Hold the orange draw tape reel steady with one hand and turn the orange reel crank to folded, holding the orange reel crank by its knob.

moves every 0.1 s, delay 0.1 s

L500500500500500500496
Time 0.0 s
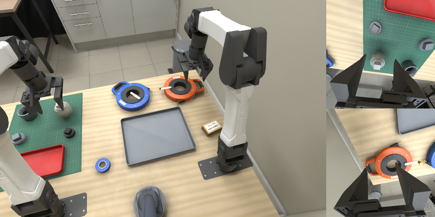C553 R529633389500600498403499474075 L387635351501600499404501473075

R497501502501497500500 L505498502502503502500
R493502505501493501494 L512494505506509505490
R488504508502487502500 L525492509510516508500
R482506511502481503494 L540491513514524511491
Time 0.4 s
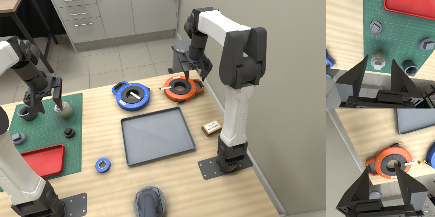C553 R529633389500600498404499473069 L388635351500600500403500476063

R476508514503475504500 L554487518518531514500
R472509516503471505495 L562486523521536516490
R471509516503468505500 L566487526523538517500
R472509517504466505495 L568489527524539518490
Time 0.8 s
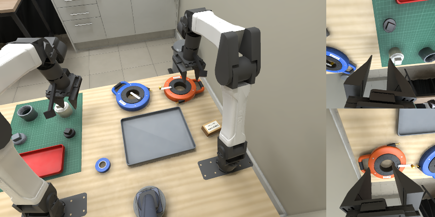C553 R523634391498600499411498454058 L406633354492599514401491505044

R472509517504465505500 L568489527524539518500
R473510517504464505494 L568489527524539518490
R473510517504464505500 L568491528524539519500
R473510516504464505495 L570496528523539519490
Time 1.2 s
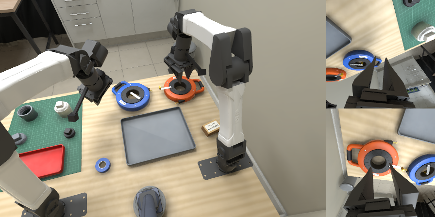C553 R516636394494600501429497429047 L429632359489592537412474541024

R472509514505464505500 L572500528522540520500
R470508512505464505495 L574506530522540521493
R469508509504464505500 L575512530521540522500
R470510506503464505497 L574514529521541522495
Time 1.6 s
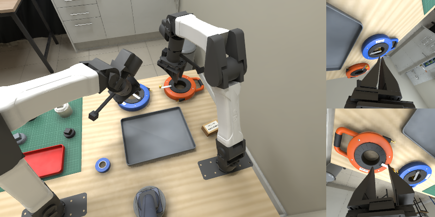C553 R510637397490599503454498411037 L452631365495582558439452563004

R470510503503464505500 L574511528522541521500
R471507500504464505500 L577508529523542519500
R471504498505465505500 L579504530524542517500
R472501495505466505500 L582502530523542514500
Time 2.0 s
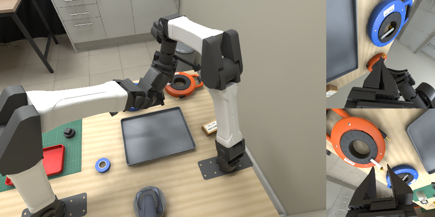C553 R502638397486599502484500401034 L473635370507571570475433570000

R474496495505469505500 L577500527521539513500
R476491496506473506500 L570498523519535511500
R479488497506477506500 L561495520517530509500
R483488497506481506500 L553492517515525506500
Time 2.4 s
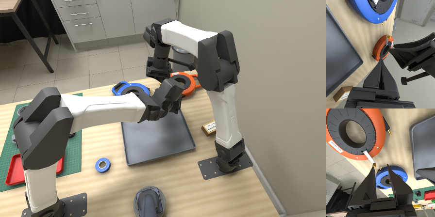C553 R495640395483599500511502401034 L492638375524561575507422562000

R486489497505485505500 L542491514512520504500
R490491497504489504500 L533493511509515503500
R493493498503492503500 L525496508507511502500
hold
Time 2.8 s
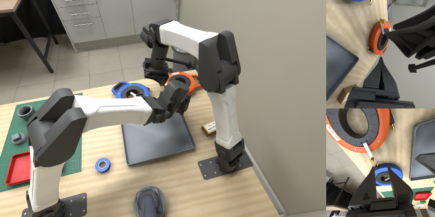C553 R492639395481598501523505403034 L502636379534555576520417551000

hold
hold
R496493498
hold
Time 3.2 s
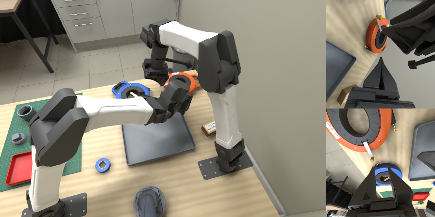C553 R492639395481598501525506403034 L503636379536553576523415548000

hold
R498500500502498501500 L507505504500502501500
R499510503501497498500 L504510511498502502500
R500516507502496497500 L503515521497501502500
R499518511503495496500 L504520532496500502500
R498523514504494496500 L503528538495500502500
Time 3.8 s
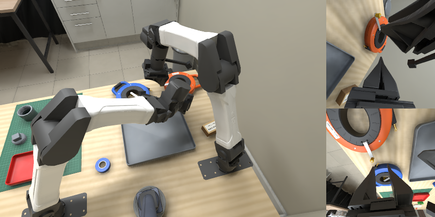C553 R492640395481598501526506404034 L504636381536553576523415548000

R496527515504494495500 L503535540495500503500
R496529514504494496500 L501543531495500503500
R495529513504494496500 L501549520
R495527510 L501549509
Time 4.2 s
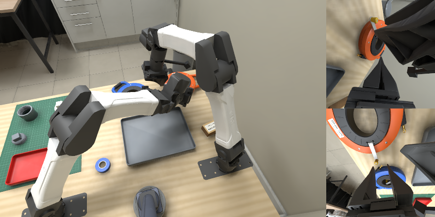C553 R491643399483598504530509405034 L505641393535554576521416550000

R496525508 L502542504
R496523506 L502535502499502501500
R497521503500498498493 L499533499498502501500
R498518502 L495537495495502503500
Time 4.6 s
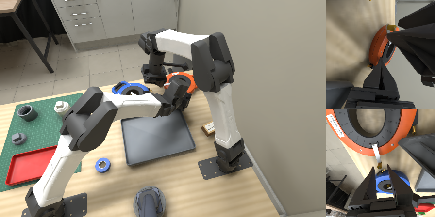C553 R490648401484599506533511406034 L505652394533558574524419553000

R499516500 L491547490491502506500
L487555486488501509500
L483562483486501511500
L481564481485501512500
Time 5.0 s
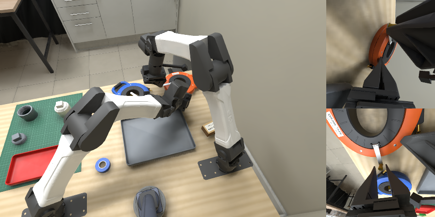C553 R490650402484598507533512406027 L506653395535557575523418552000

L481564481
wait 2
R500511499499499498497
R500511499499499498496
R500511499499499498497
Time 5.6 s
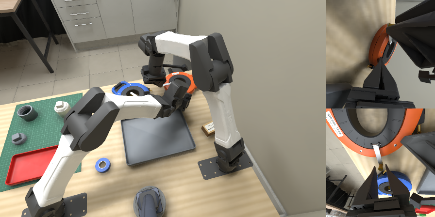C553 R490650402484598507533512406024 L506653395535557575523418552000

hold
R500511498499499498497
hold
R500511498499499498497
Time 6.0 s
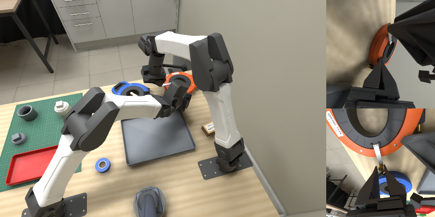C553 R489650402484598507533512406018 L506653395535557575523418552000

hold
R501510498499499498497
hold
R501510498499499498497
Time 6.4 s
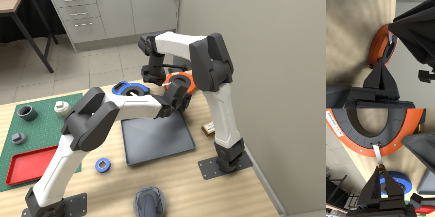C553 R489650402484598507533513406012 L506653395535557575523418552000

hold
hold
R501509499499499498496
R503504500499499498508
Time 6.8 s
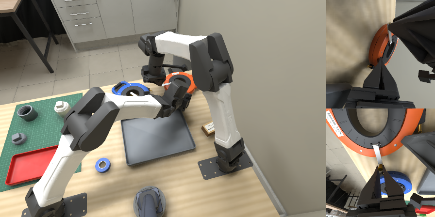C553 R489650402484598507533513406011 L506653395535557575523418552000

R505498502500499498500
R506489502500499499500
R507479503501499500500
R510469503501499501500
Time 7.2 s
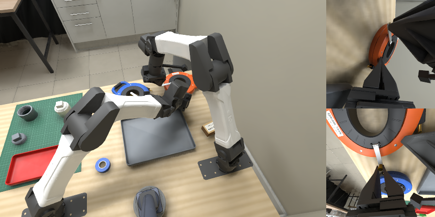C553 R490650402484598507533513406012 L506653395535557575523418552000

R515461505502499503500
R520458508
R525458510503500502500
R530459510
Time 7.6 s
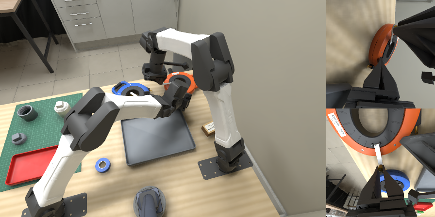C553 R491647403482598505533511406012 L506653395535557575523418552000

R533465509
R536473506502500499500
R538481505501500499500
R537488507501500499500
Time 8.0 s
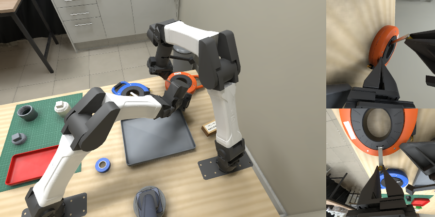C553 R497641405480598506533512406012 L506653395535556575522417552000

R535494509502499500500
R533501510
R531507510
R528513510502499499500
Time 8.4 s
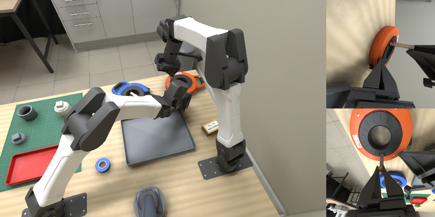C553 R505639407479598505532512406012 L506653395535556575522417551000

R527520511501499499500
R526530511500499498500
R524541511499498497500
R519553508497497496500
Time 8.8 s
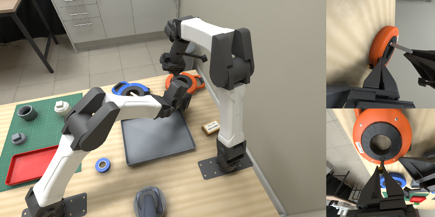C553 R510640408475597506531514406012 L506653395535556575522417551000

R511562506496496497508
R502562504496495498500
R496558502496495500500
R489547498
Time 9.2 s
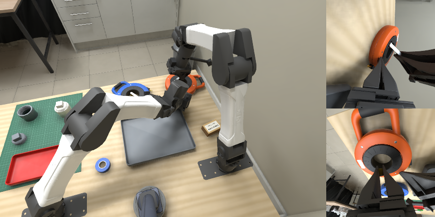C553 R517649410479598505530511405012 L506653395535556575522417551000

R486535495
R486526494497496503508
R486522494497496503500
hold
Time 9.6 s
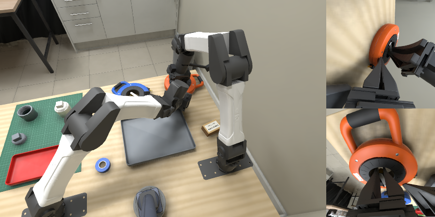C553 R517657410479598504531510405013 L506653395535556575522417551000

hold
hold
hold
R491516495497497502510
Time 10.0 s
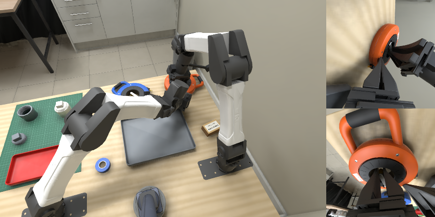C553 R517657410479598504531511405012 L506653395535556575522417551000

R495512497498498501513
R497510497
R500505498 L481562480484501512500
R499494499 L484555483486501510500
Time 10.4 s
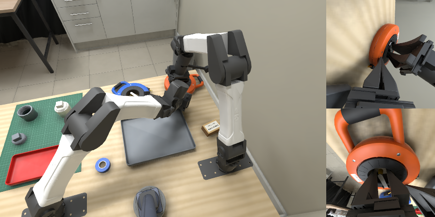C553 R516658410479598504531510406025 L506653395535556575522417551000

R498480499500499501504 L488542486488500507500
R498465498501499501500 L493512494493500503500
R499453496502499502511 L498481499498501499500
R502442495503500502500 L497466494499501498500
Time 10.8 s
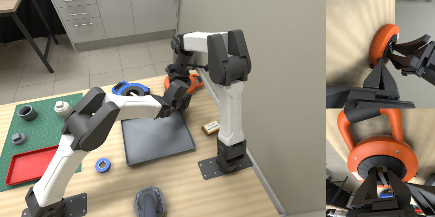C553 R516656410479598503532510406039 L506653395535556575522417551000

R507435494 L493454486500500499540
R512435492 L484444475
R517442489 L475440465503498498500
R521452484 L468446455503497498500
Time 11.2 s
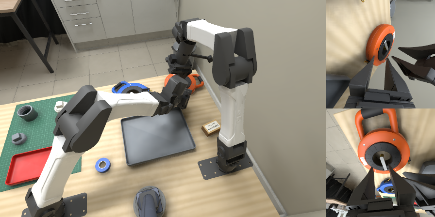C553 R517641410477597507531514406040 L504645392536556574522417552040

R521459482 L468456449503497498500
R517466483 L469469451502498498500
R511470486 L471478456
R507476490 L476484467
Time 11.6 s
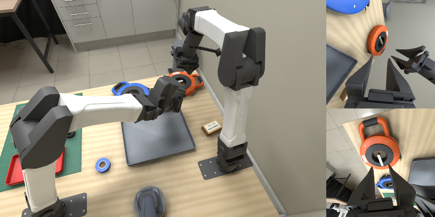C553 R523632407478597505530512405040 L495633378536555575522416551040

L482486477
L490487486
hold
R500488500503499502500
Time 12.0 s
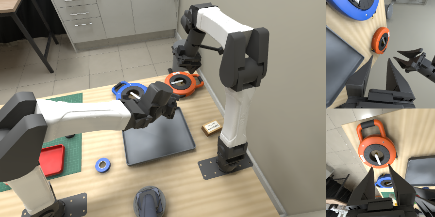C553 R524630404479598503531510405040 L489631371535555575522417551040

hold
hold
hold
hold
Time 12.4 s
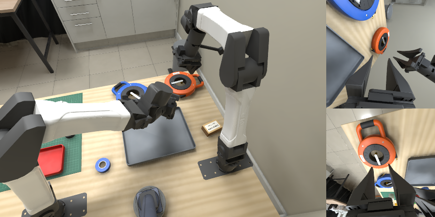C553 R524630404479598503531510406040 L489631371535555576521417551040

R500488501
hold
hold
hold
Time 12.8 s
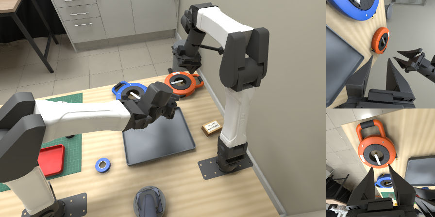C553 R524630404479598503531510406040 L489631371535555576521417551040

hold
hold
hold
hold
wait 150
done
